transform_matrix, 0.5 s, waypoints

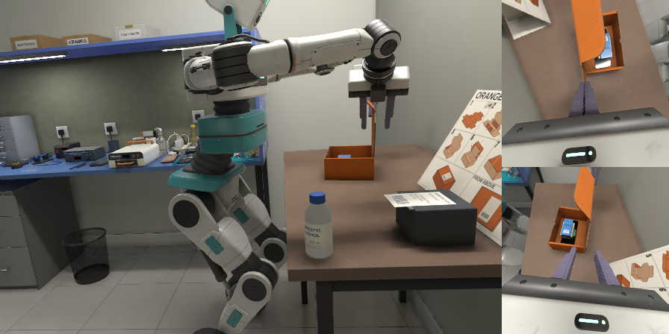R 509 -176 179, -2 67 -75, 100 1 -2, 45. L 505 125 174, -1 -27 -96, -100 -1 2, 2. Base. Camera 492 -1135 303, -32 92 -23, 95 31 -8
right matrix: 0.002 1.000 -0.020 0.509 0.746 0.012 0.666 -0.176 0.666 -0.017 -0.746 0.179; gripper: 0.045
left matrix: 0.016 -1.000 -0.015 0.505 -0.962 -0.012 -0.273 0.125 0.273 0.019 -0.962 0.174; gripper: 0.002
base: 0.000 0.000 0.000

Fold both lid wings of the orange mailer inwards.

right matrix: 0.005 1.000 -0.019 0.508 0.742 0.009 0.671 -0.163 0.671 -0.018 -0.741 0.165
left matrix: 0.016 -1.000 -0.016 0.504 -0.961 -0.011 -0.276 0.125 0.275 0.020 -0.961 0.174; gripper: 0.000
